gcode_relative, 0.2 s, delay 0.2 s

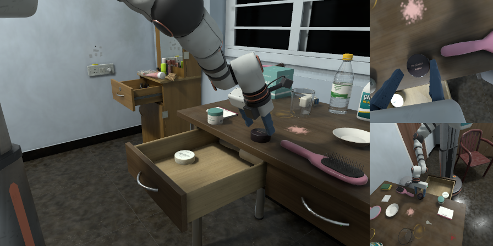R 307 -584 785, 34 -34 -88, -72 -70 0, 73. Camera -427 -505 1079, 91 20 -36, 21 -98 -2

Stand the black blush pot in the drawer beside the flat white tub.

G91 G1 X3.0 Y1.0 Z-5.9
